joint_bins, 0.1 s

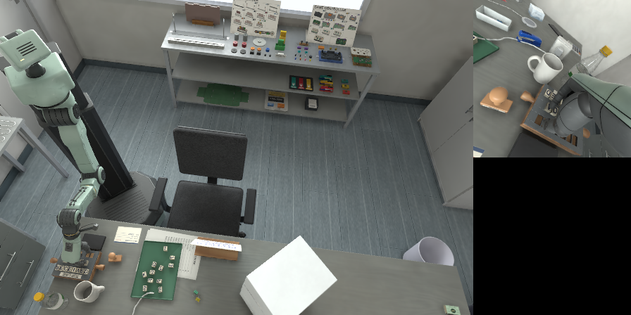R joints 27 7 119 -9 -96 14, 510 -231 73, -7 7 -100, 71 -70 -10, 15, tips 19 33 149, 20 80 151, 8 53 90, -13 49 79. Torso joints 578. Base. Camera 1165 103 1500, -43 35 -84, 57 82 5

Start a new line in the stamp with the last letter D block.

128 130 129 129 125 126 32 128 128 128 128 128 128 128 128 128 128 128 128 128 128 128 128
